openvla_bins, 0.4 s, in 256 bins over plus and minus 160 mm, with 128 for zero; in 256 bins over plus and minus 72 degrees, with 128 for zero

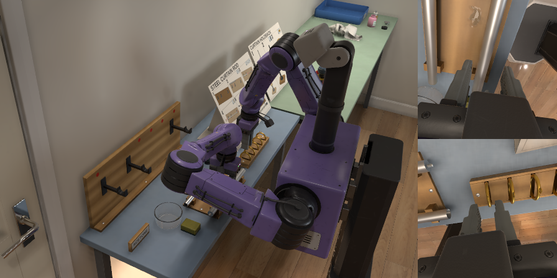R 149 20 1747, -4 84 55, 45 -48 76, 24. L 52 164 1533, -3 84 55, 91 25 -33, 45. Base. Camera 1073, 4 -83 -55

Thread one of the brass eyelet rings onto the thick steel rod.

128 128 128 128 128 128 64 128 129 129 128 128 128 121 128 128 128
